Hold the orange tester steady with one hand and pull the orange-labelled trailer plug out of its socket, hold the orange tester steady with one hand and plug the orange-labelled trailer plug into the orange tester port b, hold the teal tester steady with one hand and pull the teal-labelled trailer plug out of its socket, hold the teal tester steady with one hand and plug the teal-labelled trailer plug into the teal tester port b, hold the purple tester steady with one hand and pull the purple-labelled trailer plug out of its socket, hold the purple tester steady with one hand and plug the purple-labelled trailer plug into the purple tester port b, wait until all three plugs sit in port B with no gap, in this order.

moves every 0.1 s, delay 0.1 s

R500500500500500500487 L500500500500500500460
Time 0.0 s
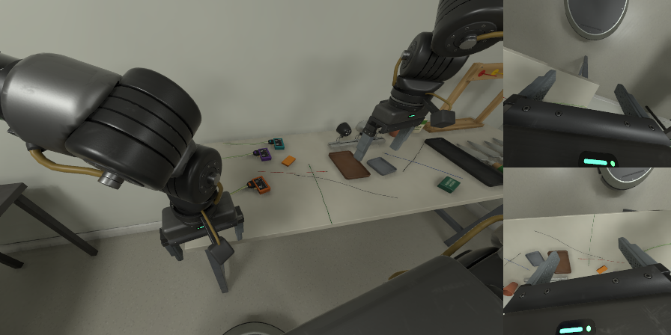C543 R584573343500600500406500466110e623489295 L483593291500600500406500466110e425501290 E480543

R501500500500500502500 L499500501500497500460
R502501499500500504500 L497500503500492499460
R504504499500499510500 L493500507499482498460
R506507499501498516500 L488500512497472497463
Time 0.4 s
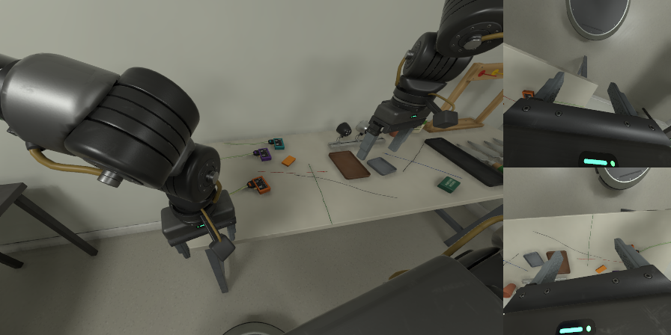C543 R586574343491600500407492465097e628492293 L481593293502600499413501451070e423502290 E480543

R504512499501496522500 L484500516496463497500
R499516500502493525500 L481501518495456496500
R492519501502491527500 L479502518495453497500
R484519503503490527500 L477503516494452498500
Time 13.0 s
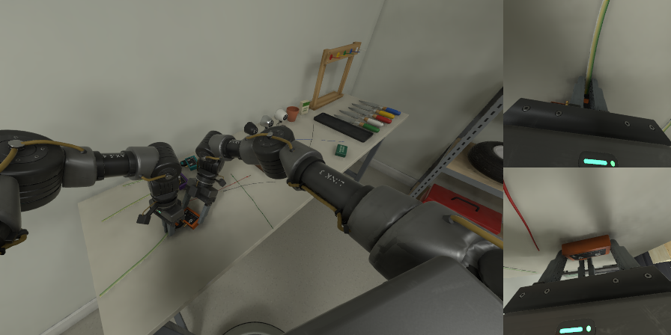C543 R449647342462575446582501443079e519568337 L433649327487597479416500555033e413548300 E480543

hold
hold
hold
L502500503501500499500
L507500509503501498500
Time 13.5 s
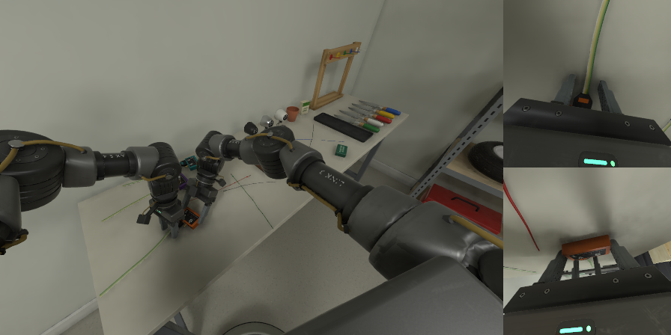C543 R449647342462575446582501443079e520568337 L433649327487597479416500555043e413548300 E480543

L509500514504501498500
L510500514
L508501512
L507501509
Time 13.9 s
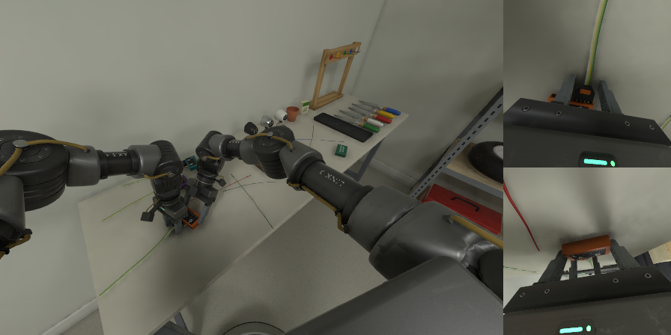C543 R449647342462575446582501443079e520568337 L437649333488598482417500556043e416549301 E480543

L504500506
hold
hold
hold
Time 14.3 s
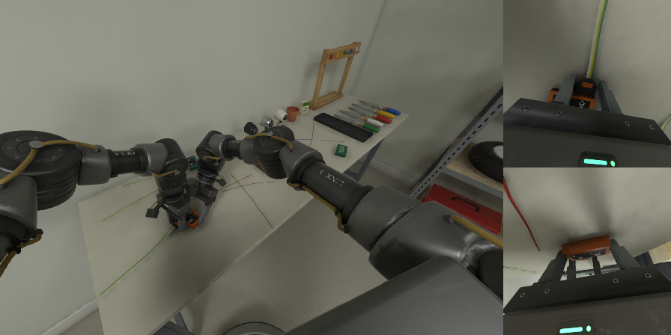C543 R449647342462576447582501443079e520568337 L438649334488598482417500556043e418549302 E480543

L501500501500500500460
L501500501500500500460
L501500501501500499460
L501500501501500499500
L501500501501500500490
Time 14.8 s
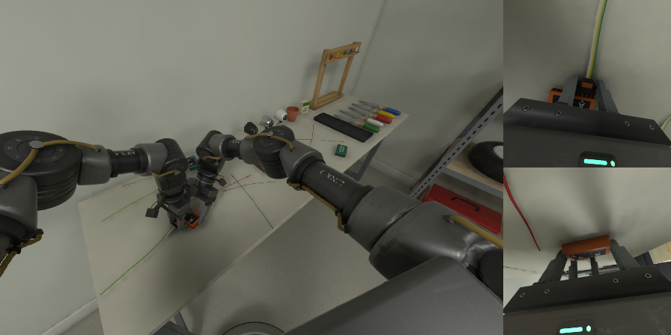C543 R449647342462576447582501443079e520568337 L438649334488598483417500556034e417549302 E480543

L501500500500500500490
L501500500500500500490
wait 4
R500500500 L499500498499500500500
R501499501 L497500495498499501500
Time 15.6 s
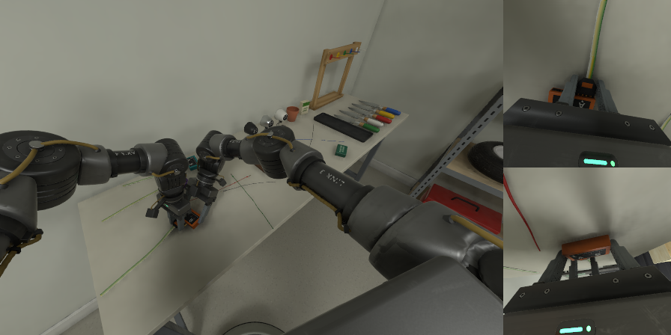C543 R449647342462576447582501443079e520568337 L438649334488598482417500556034e418549302 E480543

R502499503 L495499493498499502500
L493500491498499502500
R503499506 L493500491497499502500
R505499508 L493501491497499502500
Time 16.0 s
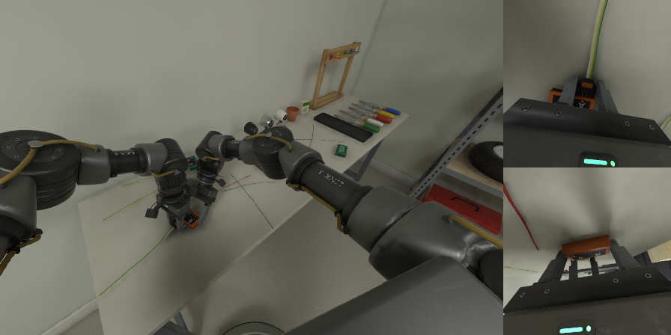C543 R448647341462574445583501444079e519568336 L437649333488597481416500555034e417549302 E480543

L493501492
L492501492
L492501491
L492501491
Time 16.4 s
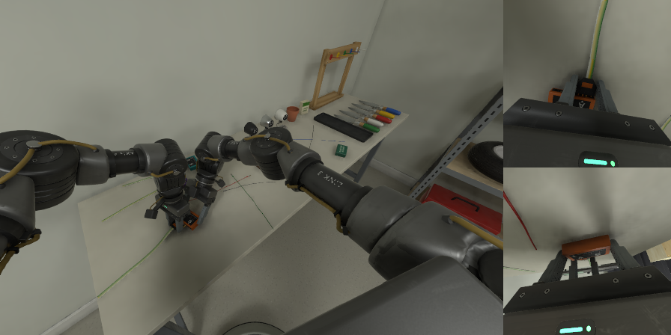C543 R448647341462574445583501444079e519568336 L437649332487597480416500554034e417549302 E480543

hold
hold
hold
R498499496 L499500495502501499500
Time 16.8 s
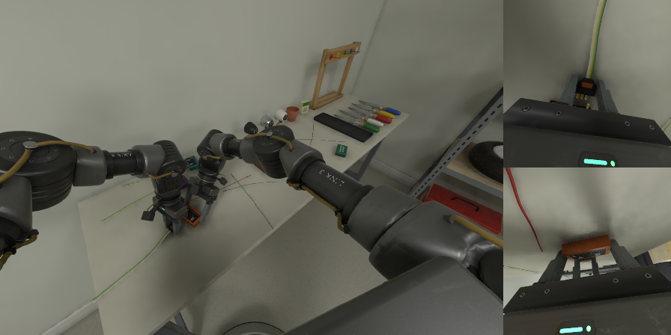C543 R450646343462576446582501443079e519567337 L435649330486597479416500554034e416549301 E480543

R496500494 L501499490504502497500
R497500494 L507499486
L514499486
L518500488
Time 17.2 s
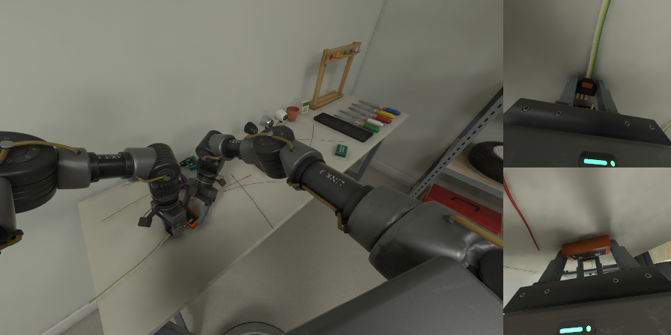C543 R449646342462576446582501443079e520568337 L439649325488598483417500556034e411548300 E480543

R501500501 L518500492
L513500497
L509500502
L506500506
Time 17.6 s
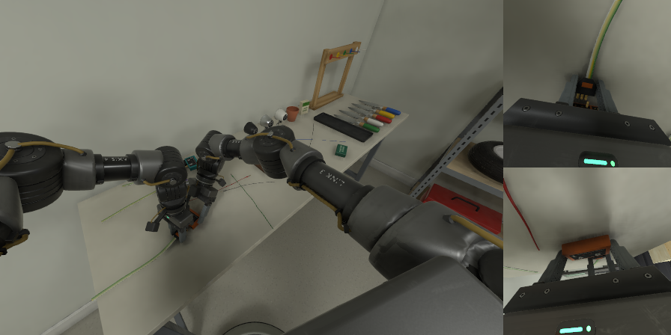C543 R449646342462576446582501443079e520568337 L443649324488598482417500556034e413549301 E480543

L507500508
R500499499 L507499510501500500500
L507500510502500499500
R499499498 L505500508
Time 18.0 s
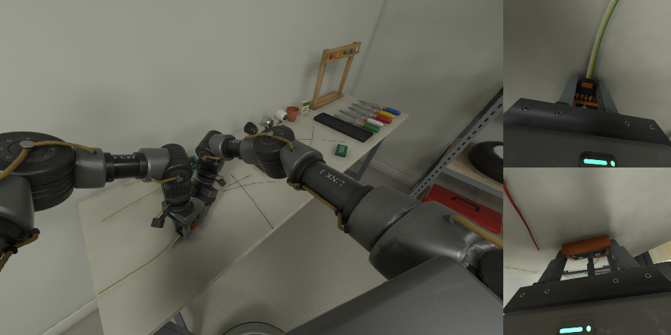C543 R449646342462576447582501443079e520567337 L445649327488598482417500556034e417549302 E480543

L504500506
hold
hold
R497499496498500501500
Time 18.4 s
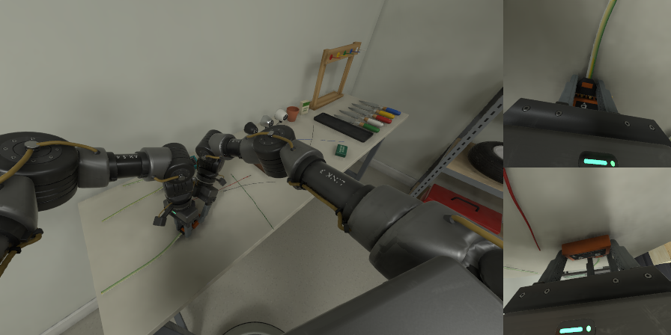C543 R449646342463576447582501443079e520567337 L445649328489598483417500556034e417550302 E480543

hold
hold
hold
R496503494 L505500506503499498500e500496500
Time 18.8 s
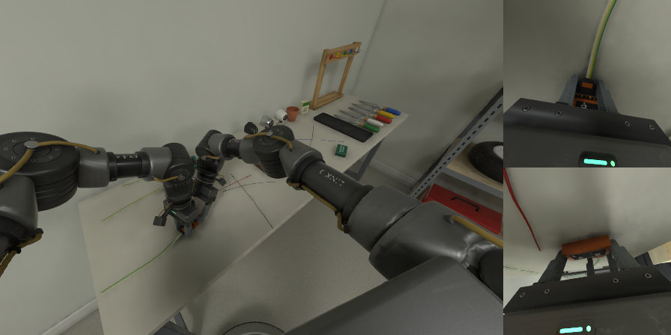C543 R449647342463576447582501443079e519567337 L445649328489598483417500556034e417550302 E480543

R495505492 L508501510504498497500e501497500
R495505491 L509500511e502499501
R494505491 L510501513505499497500
R494505490 L510501514
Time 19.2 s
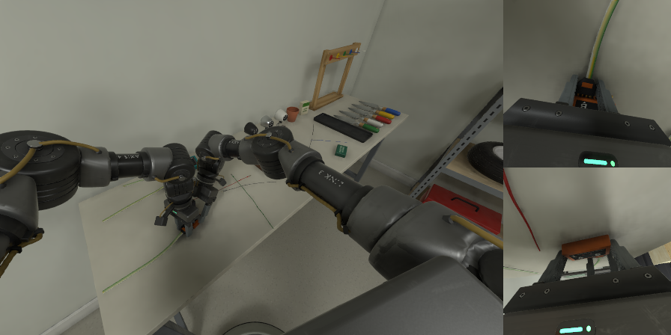C543 R449647343463576447582501443080e519568337 L446649329489598484416500554034e418549303 E480543

R493505489 L509501513
R492504488 L509500514
L509500513
R493504489
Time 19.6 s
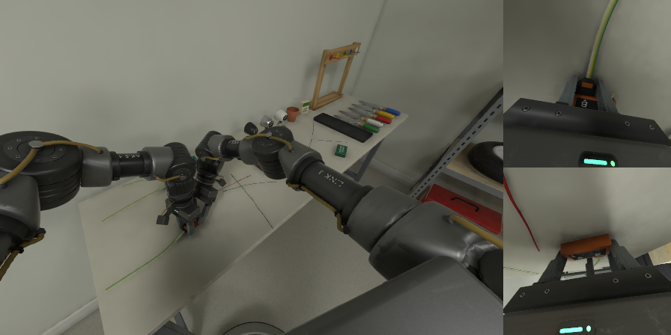C543 R449647342463577448582501443080e519568337 L447649330490598485416500554034e419550303 E480543

L507500510504500497500
hold
hold
R493503490497501501500 L503500505501500499500
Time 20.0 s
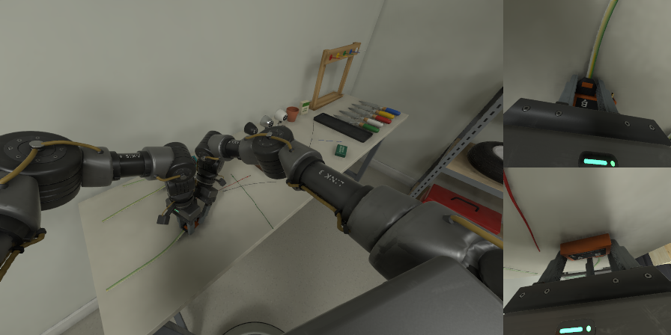C543 R449647342463577448582501443079e519568337 L447649331490598485416500554034e419550303 E480543

R494502491 L500500501500501500500
R495501493 L498500498499501501500
R497500495498501500517 L497500496498501501514
L498500497498501501511
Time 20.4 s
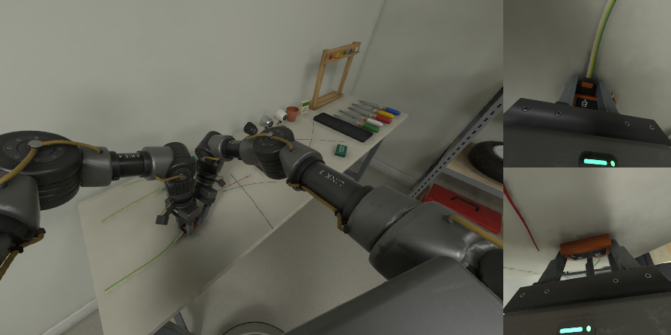C543 R448647341462576447582501443092e519568337 L446649329489598483416500555034e419549302 E480543

R500500498499501500500 L498500498
hold
R500497500 L499498499
R501488502 L499489498
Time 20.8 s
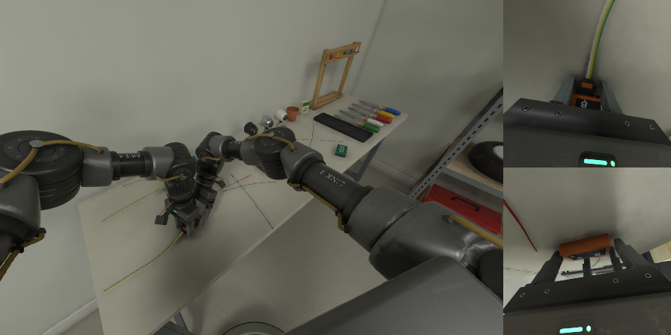C543 R448647340462575447582500442096e520568337 L446649329489598483417500555045e419549302 E480543

R502477504500501500500 L497479496500501500500
R502474504500505500500 L494469498502505498500
R500477502500509500500 L491465502504510496500
R498479502500512500500 L482465507506513494500
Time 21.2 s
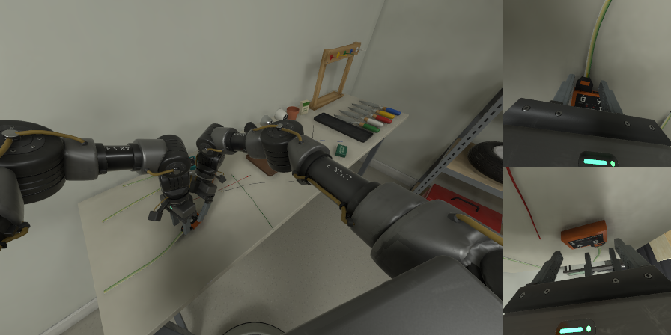C543 R448637342458576450577500436096e526565341 L443637329491599487422501562045e413541300 E480543

R496478502499513500500 L473469510506514494500e466471483
R494478503499514500500 L464477512506514493500e464477481
R492479503500513500500 L461484513506515494500
R490482505500513501500 L461491513506514494500
